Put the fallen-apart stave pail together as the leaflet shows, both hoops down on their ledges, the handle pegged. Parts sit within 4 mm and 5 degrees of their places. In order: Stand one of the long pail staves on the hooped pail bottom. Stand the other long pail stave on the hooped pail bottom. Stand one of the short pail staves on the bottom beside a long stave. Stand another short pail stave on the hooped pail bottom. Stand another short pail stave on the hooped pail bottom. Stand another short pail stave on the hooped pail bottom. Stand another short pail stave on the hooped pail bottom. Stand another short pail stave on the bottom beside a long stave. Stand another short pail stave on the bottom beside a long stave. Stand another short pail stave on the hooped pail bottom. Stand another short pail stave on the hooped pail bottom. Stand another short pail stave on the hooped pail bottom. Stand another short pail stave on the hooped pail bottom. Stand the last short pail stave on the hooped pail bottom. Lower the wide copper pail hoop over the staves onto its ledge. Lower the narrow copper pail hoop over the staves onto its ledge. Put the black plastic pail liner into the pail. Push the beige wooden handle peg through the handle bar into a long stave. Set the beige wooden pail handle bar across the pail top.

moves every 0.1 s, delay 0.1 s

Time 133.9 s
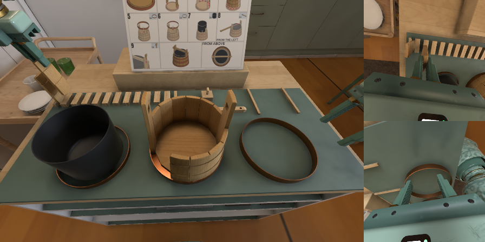C552 R595582305466594499503500400060e638536237 L399562352505599515600496493009e380515272

L536463462504533503500
L539466460502534504500
L541471458501534504500
L543476457500534505500
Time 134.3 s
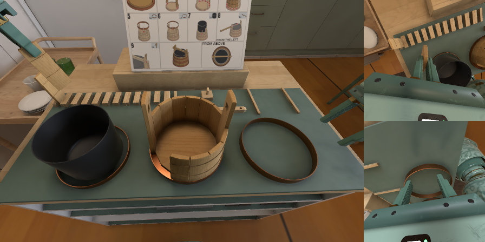C552 R595582305466594499503500400060e638536237 L413546338511597520587501451009e376510263

L545481457500534505500
L547487457500534505500
L549492456500534504500
L550497456500534503500
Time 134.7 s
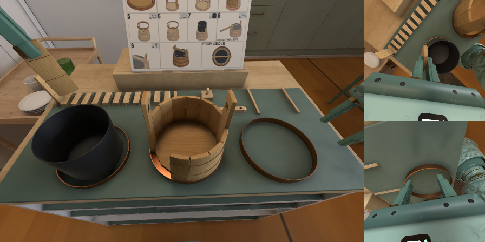C552 R595582305466594499503500400060e638536238 L431537320512598516553508416009e378505261

L550501456500535503500
L549507457500535503500
L549513458500535503500e519491518
L549520460500534502500
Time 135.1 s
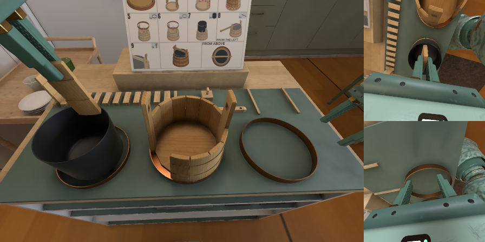C552 R595582305466594499503500400060e638536238 L452536302513599512506511401009e383501265

L547526462500534501500
L545532466498532501500
L542537472496527502500
L535541484493517503500
